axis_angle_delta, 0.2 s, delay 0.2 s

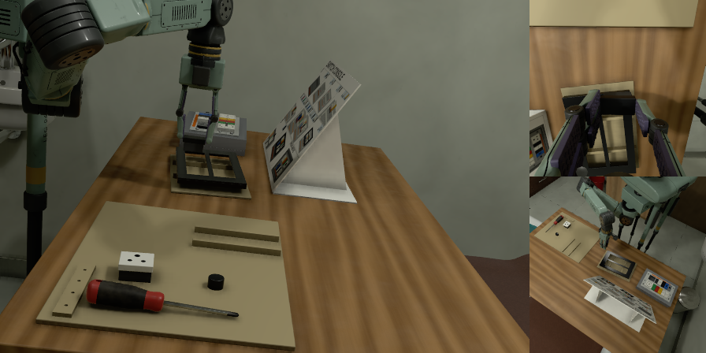R 508 69 137, 0 -1 -100, -96 -30 0, 44. Base. Camera 939 -1144 454, -21 93 -29, 96 26 14

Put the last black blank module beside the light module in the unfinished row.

position: -2.6 11.3 0.0; rotation: 1.00 0.03 -0.02 0.6; gripper: 3.3
base: 0.0 0.0 0.0
